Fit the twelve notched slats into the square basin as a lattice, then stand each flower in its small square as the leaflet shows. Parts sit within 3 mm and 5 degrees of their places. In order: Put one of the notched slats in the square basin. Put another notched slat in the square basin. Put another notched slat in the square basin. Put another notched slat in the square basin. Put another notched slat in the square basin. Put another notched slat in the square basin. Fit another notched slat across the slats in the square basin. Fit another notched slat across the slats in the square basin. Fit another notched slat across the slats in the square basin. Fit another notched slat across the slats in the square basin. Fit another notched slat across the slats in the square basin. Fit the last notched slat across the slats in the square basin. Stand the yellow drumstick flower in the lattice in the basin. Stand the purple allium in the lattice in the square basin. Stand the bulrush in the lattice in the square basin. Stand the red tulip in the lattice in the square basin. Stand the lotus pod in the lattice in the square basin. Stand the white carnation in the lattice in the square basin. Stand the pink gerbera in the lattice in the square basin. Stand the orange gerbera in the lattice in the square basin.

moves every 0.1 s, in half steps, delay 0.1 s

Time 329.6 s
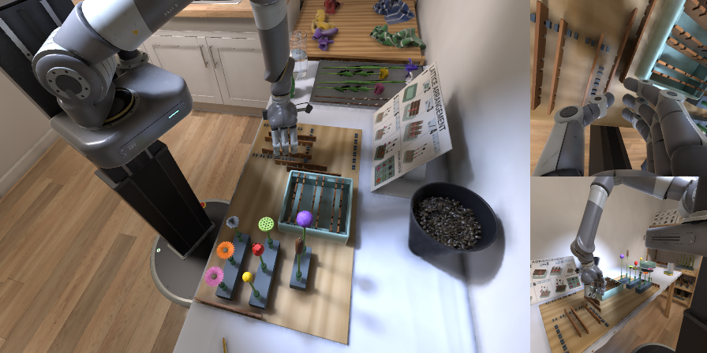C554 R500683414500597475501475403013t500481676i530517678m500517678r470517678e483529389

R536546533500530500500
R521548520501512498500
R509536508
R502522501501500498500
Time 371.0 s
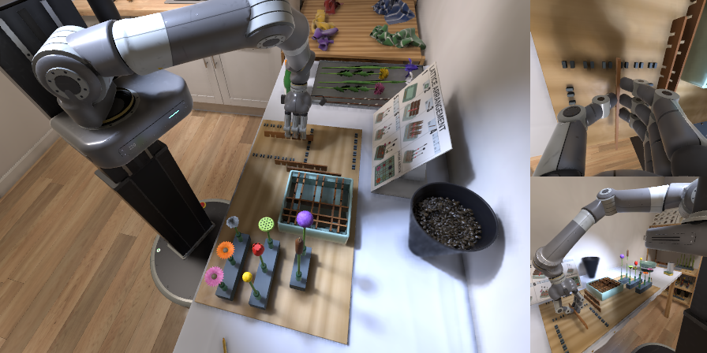C554 R512692441494597475475475407001t500486675i530509678m500510678r470511678e492559388

R501484503
hold
hold
R500500500
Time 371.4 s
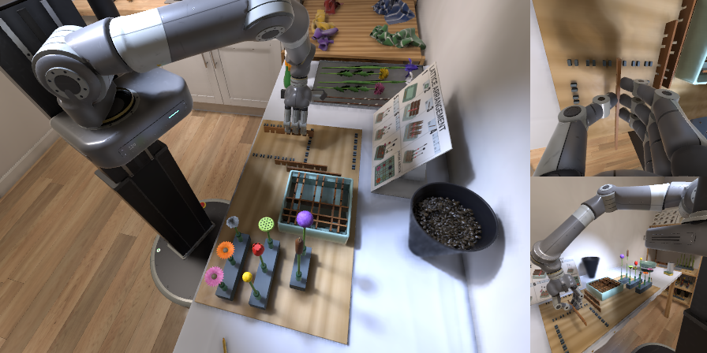C554 R512689442494597475475474407001t500486675i530510678m500510678r470511678e492557388

hold
hold
R502494485
R508488467
R515480444499500502500
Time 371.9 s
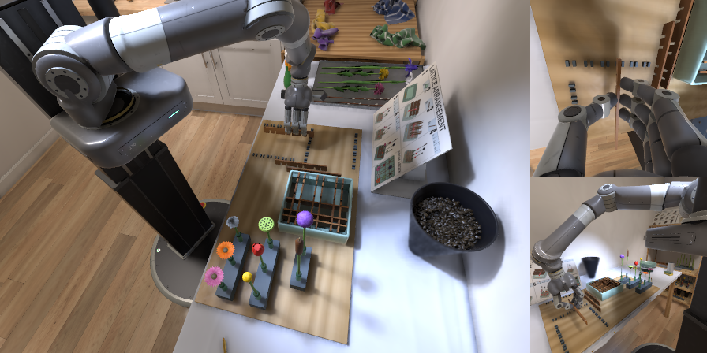C554 R512688440494597475475474407001t500486675i530510678m500510678r470511678e492557388

R517474424496500502500
R523470411
R525472403497500501500
R526474399495500501500
